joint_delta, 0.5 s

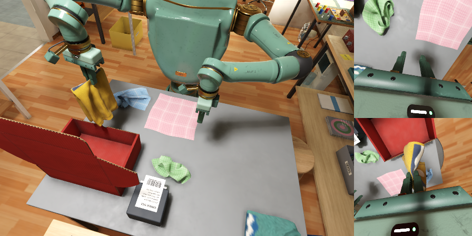R joints 124 42 -105 91 145 -112 92, 521 -242 327, 1 0 -100, -15 -99 0, 6. L joints 98 38 -90 109 124 -108 15, 461 147 202, 1 -1 -100, -100 1 -1, 36. Torso joints 307. Base. Camera 951 135 784, -61 -10 -79, -24 97 6

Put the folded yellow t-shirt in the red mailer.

R443461536298485442296498 B500500500
